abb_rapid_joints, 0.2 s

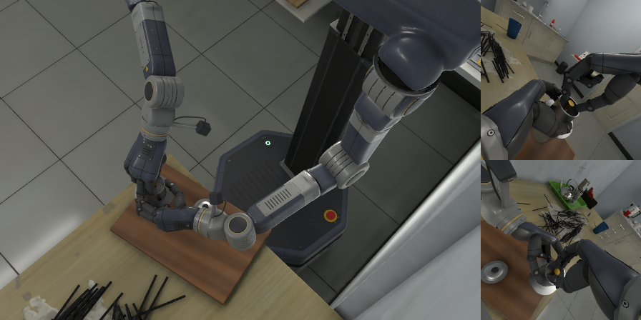R joints 31 73 -98 95 47 -55 43, 508 -20 171, 0 -1 -100, 84 54 -1, 21, tips 15 29 125, 24 64 125, 6 65 125, -10 41 63, -22 40 57. L joints -1 11 -2 73 77 -56 -9, 509 -16 130, -12 -94 -31, -99 12 0, 50, tips 15 -14 125, 24 -79 126, 6 -80 125, -10 -42 56, -22 -42 51. Torso joints 623. Base. Camera 758 473 1363, -34 -31 -89, -79 60 9
T_ROB_R: MoveAbsJ [30.7,72.7,-98.3,95.1,47.3,-54.6,43.1], vmax, fine, tool0;
T_ROB_R: g_MoveTo 21.2;
T_ROB_R: Set_thumb [14.6,28.5,124.5];
T_ROB_R: Set_index [24.0,64.4,125.0];
T_ROB_R: Set_middle [6.5,65.1,125.4];
T_ROB_R: Set_ring [-9.9,41.2,63.5];
T_ROB_R: Set_little [-21.9,40.2,57.2];
T_ROB_L: MoveAbsJ [-0.7,11.2,-1.8,72.5,77.3,-55.8,-9.3], vmax, fine, tool0;
T_ROB_L: g_MoveTo 50.2;
T_ROB_L: Set_thumb [15.1,-14.3,124.5];
T_ROB_L: Set_index [23.7,-79.4,125.9];
T_ROB_L: Set_middle [6.0,-79.6,125.5];
T_ROB_L: Set_ring [-10.3,-41.9,56.0];
T_ROB_L: Set_little [-21.9,-41.8,51.2];
Set_torso [622.7];
Set_base [0.0,0.0,0.0];

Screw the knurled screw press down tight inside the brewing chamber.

T_ROB_R: MoveAbsJ [32.7,76.2,-99.8,90.1,68.8,-44.2,12.2], vmax, fine, tool0;
T_ROB_R: Set_thumb [14.2,28.2,124.5];
T_ROB_R: Set_index [24.0,64.0,125.3];
T_ROB_R: Set_middle [6.5,65.2,125.4];
T_ROB_R: Set_ring [-9.9,41.3,64.6];
T_ROB_R: Set_little [-22.0,40.4,57.3];
T_ROB_L: MoveAbsJ [-0.7,11.2,-1.8,72.4,77.4,-55.7,-9.5], vmax, fine, tool0;
T_ROB_L: g_MoveTo 35.4;
T_ROB_L: Set_thumb [16.2,-34.5,121.3];
T_ROB_L: Set_index [22.6,-67.3,123.6];
T_ROB_L: Set_middle [5.9,-69.5,123.3];
T_ROB_L: Set_ring [-10.6,-42.1,55.8];
T_ROB_L: Set_little [-21.5,-41.8,51.0];
Set_base [-0.1,0.0,0.0];
